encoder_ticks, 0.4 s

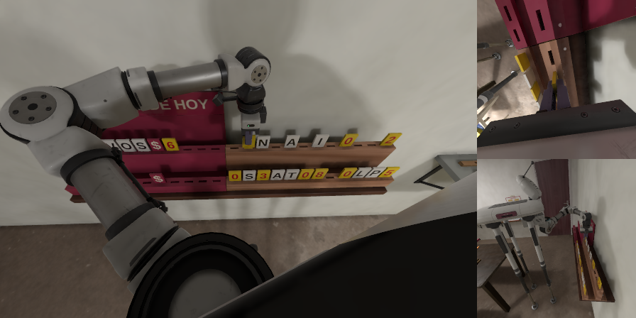R joints -31 108 82 119 70 88 24, 593 -212 1017, -1 -1 -100, 93 -37 -1, 5. Torso joints 644. Base. Head -23 52. Camera 239 -29 1428, 56 -24 -79, -39 -92 0
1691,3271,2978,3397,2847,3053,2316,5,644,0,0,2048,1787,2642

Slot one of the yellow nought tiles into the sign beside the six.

1664,3307,2905,3359,2783,3110,2352,0,644,0,0,2048,1788,2642
